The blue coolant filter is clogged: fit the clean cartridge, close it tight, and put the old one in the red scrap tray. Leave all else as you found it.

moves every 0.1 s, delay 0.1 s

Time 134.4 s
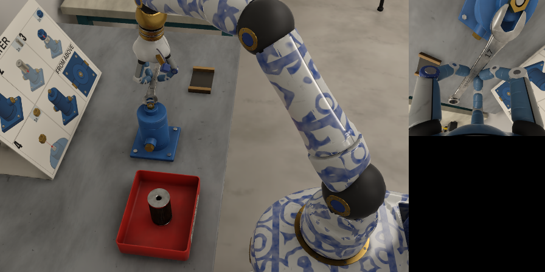C549 R461682453489599502401488507013t500478633i510508631m494506632e523601394

R501499496
hold
hold
hold
R500499500501499500500
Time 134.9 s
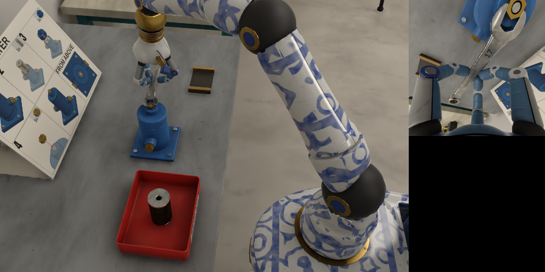C549 R461682452489599502401489507013t500478633i510508630m494506632e523600393

R500499499503499501500
R500499496
R501498494501500500500
R501499494501500500500
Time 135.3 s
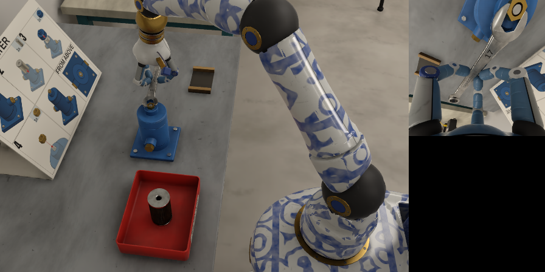C549 R461682451488599505401488506013t500478633i510508630m494506632e524598392

R501499494
hold
hold
R500500499
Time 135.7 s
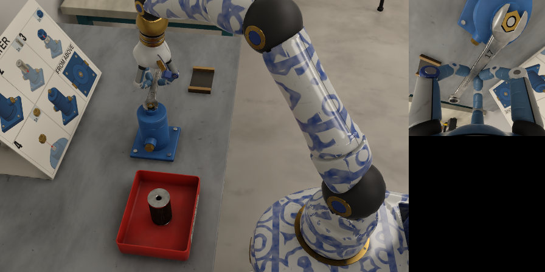C549 R461682449488599506401487506013t500478633i510508630m494506632e525596390

hold
R501499499500501499500
R503499500499505494500
R507499500499510490500
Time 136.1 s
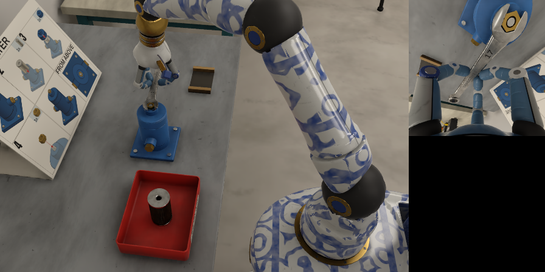C549 R462682449490599506401489508013t500478633i510508630m494506632e524596390

R511499499498517488500
R516499497498521488500
R517500496499522492500
R518500495499523498500
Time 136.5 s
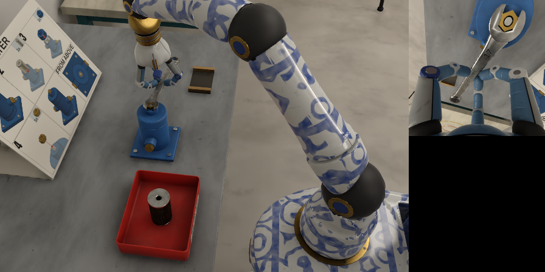C549 R467682448508600503406507533013t500479633i510509630m494507633e519600390

R518499493500523500500e504491490
R517499491500523500500
R516499490500523500500t500505498i498496499m504493496
R516499488500523500500m504493496
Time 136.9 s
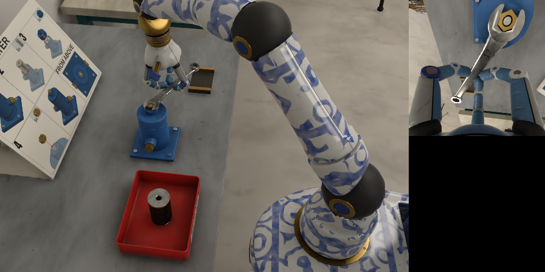C549 R474682445509600499424507564013t500480632i510509630m494508633e520598386

R515499486500523500500
R514499485500523500500
R513499483500523500500t500503498
R512500482500523500500
